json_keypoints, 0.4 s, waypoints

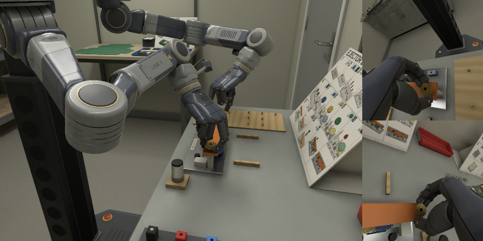R 468 -118 86, 1 0 -100, 86 -52 0, 24, tips 14 28 124, 24 66 125, 7 67 125, -10 43 56, -22 42 51. L 470 116 87, 0 -1 -100, 86 50 0, 25, tips 16 -28 124, 24 -68 125, 6 -67 125, -9 -40 58, -22 -39 53. Base. Camera 545 -718 426, -22 88 -42, 97 24 -2
{"right": {"points": [467.3, -118.2, 205.8, 449.0, -106.7, 85.7, 486.9, -129.6, 85.9], "thumb": [13.5, 27.6, 124.0], "index": [23.8, 66.3, 125.5], "middle": [6.6, 67.5, 125.2], "ring": [-9.8, 42.7, 55.6], "little": [-22.0, 41.5, 50.8]}, "left": {"points": [470.2, 116.9, 207.0, 489.7, 126.9, 86.9, 451.2, 104.4, 87.1], "thumb": [16.1, -27.7, 124.0], "index": [24.3, -67.9, 125.4], "middle": [6.1, -66.8, 124.7], "ring": [-9.4, -39.7, 58.3], "little": [-21.6, -39.3, 53.1]}, "base": [0.0, 0.0, 0.000]}

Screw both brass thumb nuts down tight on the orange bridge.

{"right": {"points": [467.7, -118.3, 206.1, 441.5, -126.9, 86.2, 493.2, -110.9, 86.0], "thumb": [14.0, 22.0, 124.0], "index": [23.7, 71.6, 125.4], "middle": [6.6, 72.0, 125.2], "ring": [-9.7, 41.1, 61.2], "little": [-21.5, 40.0, 55.4]}, "left": {"points": [468.5, 118.2, 206.5, 474.0, 143.8, 86.3, 463.2, 90.7, 86.8], "thumb": [15.1, -22.7, 124.0], "index": [23.8, -71.6, 125.4], "middle": [6.0, -71.3, 124.7], "ring": [-9.4, -39.2, 62.0], "little": [-21.4, -39.3, 58.4]}, "base": [0.0, 0.1, 0.000]}
